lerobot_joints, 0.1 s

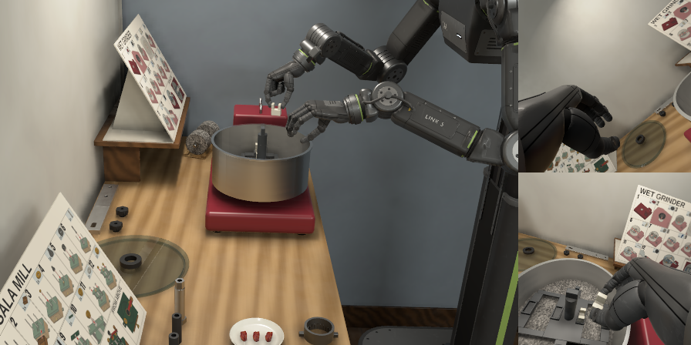R joints 23 15 -35 108 8 -78 62, 533 -41 283, 10 39 -92, 97 -24 0, 11, tips 13 23 104, 13 54 105, 6 38 53, -9 35 47, -18 35 42. L joints -9 27 -10 125 -9 -43 34, 500 230 302, 57 0 -82, -82 0 -57, 22, tips 12 -22 104, 18 -57 106, 3 -57 106, -11 -58 102, -23 -59 92. Torso joints 922. Base. Camera 639 1555 795, -4 -91 -40, -100 2 5
{"right_j1.pos": 22.8, "right_j2.pos": 14.9, "right_j3.pos": -35.1, "right_j4.pos": 107.9, "right_j5.pos": 8.1, "right_j6.pos": -77.9, "right_j7.pos": 62.4, "right_grip.pos": 13, "right_thumb_x.pos": 12.7, "right_thumb_y.pos": 22.9, "right_thumb_z.pos": 104.2, "right_index_x.pos": 12.7, "right_index_y.pos": 54.2, "right_index_z.pos": 105.1, "right_middle_x.pos": 5.8, "right_middle_y.pos": 37.9, "right_middle_z.pos": 52.6, "right_ring_x.pos": -8.5, "right_ring_y.pos": 35.1, "right_ring_z.pos": 47.1, "right_little_x.pos": -18.3, "right_little_y.pos": 35.3, "right_little_z.pos": 42.4, "left_j1.pos": -9.5, "left_j2.pos": 27.1, "left_j3.pos": -9.8, "left_j4.pos": 125.4, "left_j5.pos": -8.9, "left_j6.pos": -43.2, "left_j7.pos": 34.5, "left_grip.pos": 28, "left_thumb_x.pos": 12.5, "left_thumb_y.pos": -21.8, "left_thumb_z.pos": 104.2, "left_index_x.pos": 18.2, "left_index_y.pos": -56.6, "left_index_z.pos": 105.6, "left_middle_x.pos": 2.8, "left_middle_y.pos": -57.2, "left_middle_z.pos": 105.6, "left_ring_x.pos": -10.7, "left_ring_y.pos": -57.6, "left_ring_z.pos": 102.5, "left_little_x.pos": -22.9, "left_little_y.pos": -59.1, "left_little_z.pos": 91.9, "t1.pos": 921.7, "forward.pos": 0.0, "left.pos": 0.0, "turn_left.pos": 0.0}

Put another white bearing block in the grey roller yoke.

{"right_j1.pos": 28.3, "right_j2.pos": 9.2, "right_j3.pos": -45.7, "right_j4.pos": 100.5, "right_j5.pos": 3.6, "right_j6.pos": -77.1, "right_j7.pos": 70.7, "right_grip.pos": 0, "right_thumb_x.pos": 13.9, "right_thumb_y.pos": 36.5, "right_thumb_z.pos": 99.5, "right_index_x.pos": 14.9, "right_index_y.pos": 40.0, "right_index_z.pos": 100.4, "right_middle_x.pos": 5.8, "right_middle_y.pos": 38.0, "right_middle_z.pos": 52.5, "right_ring_x.pos": -8.6, "right_ring_y.pos": 35.3, "right_ring_z.pos": 47.0, "right_little_x.pos": -18.0, "right_little_y.pos": 35.4, "right_little_z.pos": 42.2, "left_j1.pos": -9.4, "left_j2.pos": 27.2, "left_j3.pos": -9.8, "left_j4.pos": 125.3, "left_j5.pos": -8.8, "left_j6.pos": -43.2, "left_j7.pos": 34.5, "left_grip.pos": 28, "left_thumb_x.pos": 12.5, "left_thumb_y.pos": -21.8, "left_thumb_z.pos": 104.2, "left_index_x.pos": 18.1, "left_index_y.pos": -56.3, "left_index_z.pos": 105.5, "left_middle_x.pos": 2.9, "left_middle_y.pos": -56.9, "left_middle_z.pos": 105.5, "left_ring_x.pos": -10.6, "left_ring_y.pos": -57.6, "left_ring_z.pos": 102.5, "left_little_x.pos": -23.5, "left_little_y.pos": -59.2, "left_little_z.pos": 91.9, "t1.pos": 921.6, "forward.pos": 0.2, "left.pos": 0.1, "turn_left.pos": 0.0}
